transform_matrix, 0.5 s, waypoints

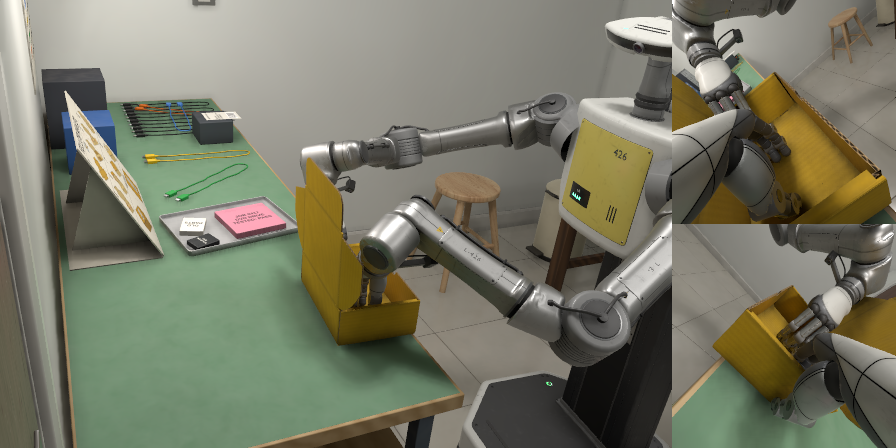R 716 -89 825, 22 11 -97, -7 99 10, 29, tips 17 41 134, 25 87 136, 7 85 135, -11 82 131. L 682 66 819, 1 0 -100, 3 100 0, 50, tips 13 -18 134, 25 -83 135, 6 -84 135, -11 -84 131. Base. Camera 1107 1010 1510, -31 -84 -44, -95 32 7
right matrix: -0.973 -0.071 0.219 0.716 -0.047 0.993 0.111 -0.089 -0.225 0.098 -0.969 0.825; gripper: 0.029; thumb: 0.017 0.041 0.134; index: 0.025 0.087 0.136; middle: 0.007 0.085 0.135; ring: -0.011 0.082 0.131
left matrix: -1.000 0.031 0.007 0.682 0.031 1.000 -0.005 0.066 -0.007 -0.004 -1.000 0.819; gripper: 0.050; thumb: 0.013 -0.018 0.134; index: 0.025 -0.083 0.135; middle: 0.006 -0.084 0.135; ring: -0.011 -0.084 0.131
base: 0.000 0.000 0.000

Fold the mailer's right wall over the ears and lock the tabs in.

right matrix: -0.973 -0.070 0.218 0.717 -0.046 0.993 0.111 -0.089 -0.224 0.098 -0.970 0.825; gripper: 0.007; thumb: 0.020 0.067 0.122; index: 0.023 0.070 0.133; middle: 0.007 0.075 0.134; ring: -0.011 0.078 0.131
left matrix: -0.999 0.032 0.001 0.682 0.032 0.999 -0.005 0.068 -0.001 -0.005 -1.000 0.809; gripper: 0.051; thumb: 0.013 -0.016 0.134; index: 0.024 -0.082 0.135; middle: 0.006 -0.084 0.136; ring: -0.011 -0.084 0.132
